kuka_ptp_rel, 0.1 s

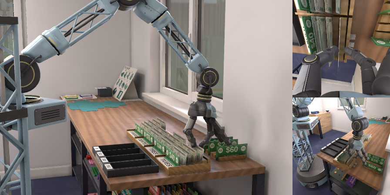R joints 32 49 -11 92 11 47 -11, 599 -439 98, -10 8 -99, 80 -59 -13, 12, tips 0 -19 176, 30 125 157, 0 17 178, -30 125 157. Torso joints 517. Base. Camera -819 -1223 539, 79 59 -15, 60 -80 0

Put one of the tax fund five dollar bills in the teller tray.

PTP_REL {A1 0.02, A2 -0.01, A3 0.02, A4 0.10, A5 0.01, A6 -0.10, A7 -0.03}
GRIP(12.3)
